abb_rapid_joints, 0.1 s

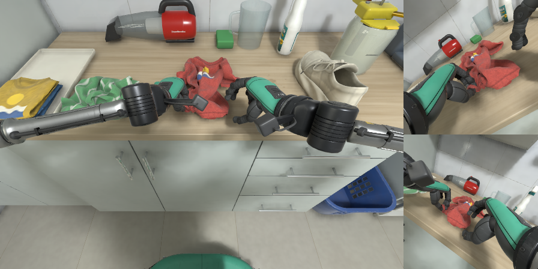R joints 73 69 -85 136 10 -40 90, 470 -80 954, 34 42 -84, 87 20 45, 42, tips 15 18 124, 24 75 125, 6 76 125, -10 40 66, -22 39 59. L joints 70 46 -82 118 18 -64 80, 531 54 899, 28 -16 -95, -95 9 -29, 0, tips 15 -41 123, 24 -53 125, 5 -53 124, -9 -41 58, -21 -40 53. Torso joints 247. Base. Head 0 46. Camera 132 0 1291, 60 0 -80, 0 -100 0
T_ROB_R: MoveAbsJ [72.5,69.1,-85.4,135.6,10.1,-40.0,89.8], vmax, fine, tool0;
T_ROB_R: g_MoveTo 42.2;
T_ROB_R: Set_thumb [15.1,18.2,124.0];
T_ROB_R: Set_index [23.8,75.3,125.0];
T_ROB_R: Set_middle [6.3,75.6,125.4];
T_ROB_R: Set_ring [-10.0,39.9,65.8];
T_ROB_R: Set_little [-21.5,39.0,59.3];
T_ROB_L: MoveAbsJ [70.3,45.8,-81.7,118.2,18.0,-64.0,80.4], vmax, fine, tool0;
T_ROB_L: g_MoveTo 0.0;
T_ROB_L: Set_thumb [14.6,-41.2,122.8];
T_ROB_L: Set_index [23.5,-53.2,124.8];
T_ROB_L: Set_middle [5.1,-53.4,124.0];
T_ROB_L: Set_ring [-9.5,-40.6,58.0];
T_ROB_L: Set_little [-21.3,-40.3,52.8];
Set_torso [247.2];
Set_base [0.0,0.0,0.0];
Set_head [0.1,45.9];

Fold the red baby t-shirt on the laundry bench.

T_ROB_R: Set_thumb [15.3,18.2,123.7];
T_ROB_R: Set_index [23.9,75.1,125.0];
T_ROB_R: Set_middle [6.3,75.7,125.8];
T_ROB_R: Set_little [-21.3,39.0,59.1];
T_ROB_L: MoveAbsJ [70.9,46.6,-81.1,119.2,19.2,-64.5,79.8], vmax, fine, tool0;
T_ROB_L: Set_thumb [17.0,-55.5,117.0];
T_ROB_L: Set_index [21.7,-45.0,121.5];
T_ROB_L: Set_middle [5.5,-46.8,121.0];
T_ROB_L: Set_ring [-9.5,-41.1,56.9];
T_ROB_L: Set_little [-21.1,-40.8,51.8];
Set_base [-0.1,-0.1,0.0];
